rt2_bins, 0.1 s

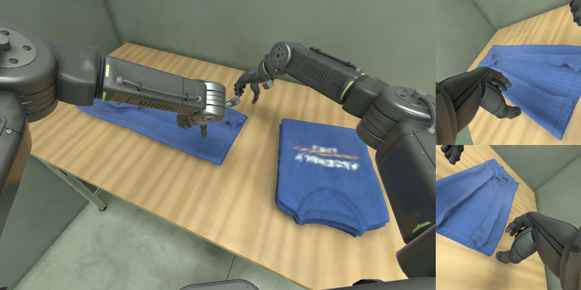R 681 -161 122, 2 -2 -100, 66 75 0, 44, tips 12 11 104, 18 68 105, 3 68 105, -10 68 102, -23 70 92. L 554 10 122, 3 -4 -100, -84 -54 0, 45, tips 12 -10 104, 18 -68 105, 3 -68 105, -11 -68 102, -23 -71 92. Base. Head -6 52. Camera 130 -8 576, 62 -6 -79, -10 -99 0

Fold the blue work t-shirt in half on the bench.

0 128 129 123 128 128 128 114 128 128 128 128 128 128 128 128 128 128 128 128 128 128 128 126 121 123 128 127 133 111 128 128 128 128 128 128 128 128 128 128 128 128 128 128 128 128 128 128 128 128
